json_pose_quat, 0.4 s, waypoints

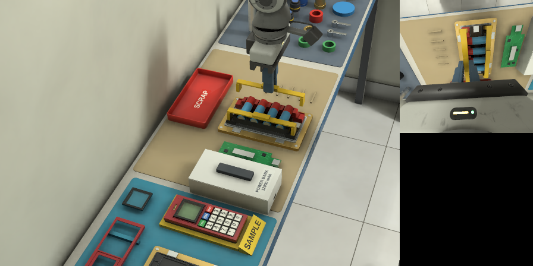R 612 9 88, -1 0 -100, 9 100 0, 11. Camera 387 948 896, 28 -66 -70, -95 -32 -7
{"arm": {"position": [0.612, 0.009, 0.088], "rotation": [0.004, -0.043, -0.999, 0.001], "gripper": 0.011}}

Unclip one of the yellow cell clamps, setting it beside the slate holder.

{"arm": {"position": [0.601, -0.102, 0.067], "rotation": [0.006, -0.043, -0.999, 0.002], "gripper": 0.000}}
